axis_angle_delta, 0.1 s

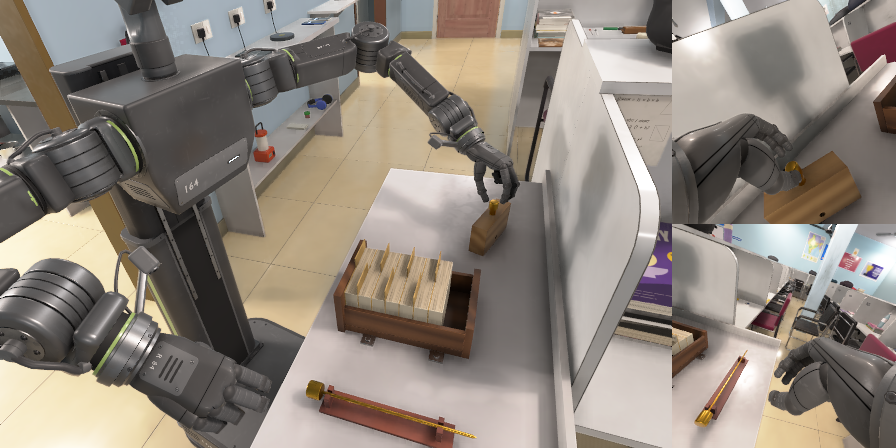R 501 -328 211, 10 41 -91, 99 0 11, 16, tips 13 25 104, 20 54 105, 5 54 105, -8 34 56, -18 33 50. L 610 290 111, 26 -28 -92, -94 14 -31, 26, tips 13 -20 104, 20 -59 106, 6 -59 106, -8 -34 55, -18 -33 50. Base. Camera 736 -470 598, -46 66 -59, 85 52 -8

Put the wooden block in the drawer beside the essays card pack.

right position: 0.0 0.0 0.0; gripper: 1.6; thumb: 0.0 0.0 0.0; index: 0.0 0.0 0.0; middle: 0.0 0.0 0.0; little: 0.0 0.0 0.0
left position: 0.0 0.0 -1.8; rotation: 0.18 0.02 -0.98 0.3; gripper: 1.6; thumb: 0.0 -0.5 0.0; index: 0.0 0.5 0.0; middle: 0.0 0.5 0.0; ring: 0.0 0.0 -0.1; little: 0.0 0.0 0.0
base: 0.0 0.0 0.0
